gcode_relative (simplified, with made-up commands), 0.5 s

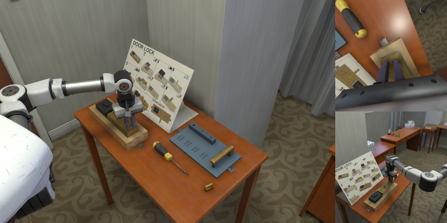R 717 49 83, 0 0 -100, -79 61 0, 15. Base. Camera 79 -504 865, 65 38 -65, 48 -88 -4

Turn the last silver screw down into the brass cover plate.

G91 G1 X0.0 Y0.0 Z0.0 A0.1 B0.1 C55.9 S14.6
